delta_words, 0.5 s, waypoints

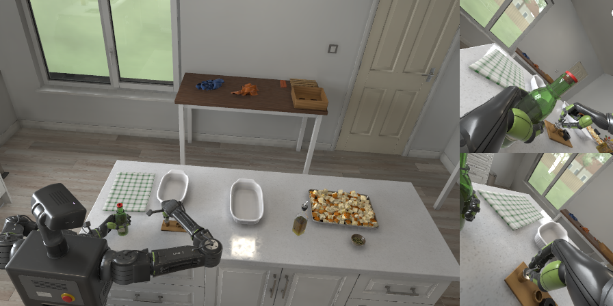R -239 1299 1201, -3 99 11, -30 -11 95, 0, tips 16 38 124, 24 54 126, 6 53 125, -10 42 56, -22 41 51. L -420 1290 1151, 98 8 17, 17 2 -99, 17, tips 15 -33 122, 21 -70 124, 4 -60 124, -12 -65 121, -27 -81 109. Base. Camera 1367, 4 59 81, 100 -6 0

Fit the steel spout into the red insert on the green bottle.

R left 23 up 90 near 4 tipaway 0 close 1t501515494i498491497m500493497r500500500l500500500 L down 1 tipaway 0 close 15t500477492i499509498m500506498r500505498l501500500 B500500500
